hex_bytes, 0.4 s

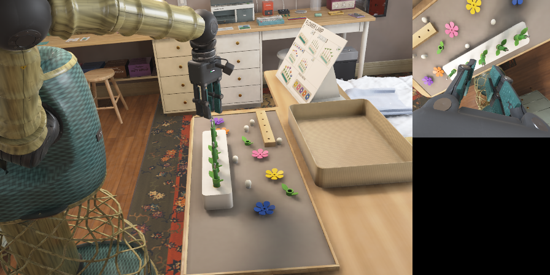R -33 450 974, 0 100 0, -70 0 -71, 32. Base. Camera 673, -4 49 87, 100 9 0

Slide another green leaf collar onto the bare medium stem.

9197DA8678027FF454B5C800800800
